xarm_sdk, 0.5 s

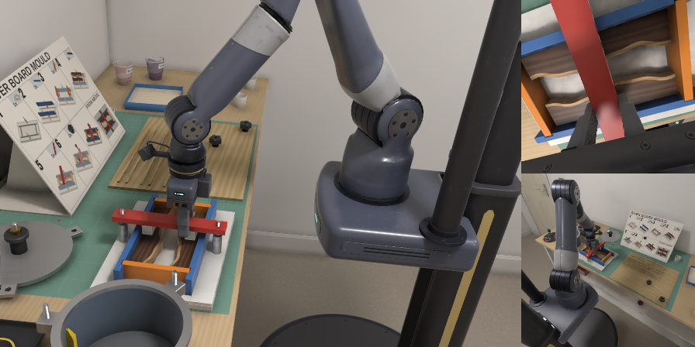R 434 173 877, 1 0 -100, -3 -100 0, 29. Base. Camera 277 1021 1501, 2 -86 -50, -99 -7 8
arm.set_servo_cartesian([433.8, 173.5, 877.2, 179.8, -0.4, -1.9])
arm.set_gripper_position(227)
base.move(0.0, 0.0, 0.0)

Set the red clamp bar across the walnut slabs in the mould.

arm.set_servo_cartesian([434.0, 173.0, 864.5, 179.8, -0.5, -1.9])
arm.set_gripper_position(131)
base.move(-0.1, 0.2, 0.0)
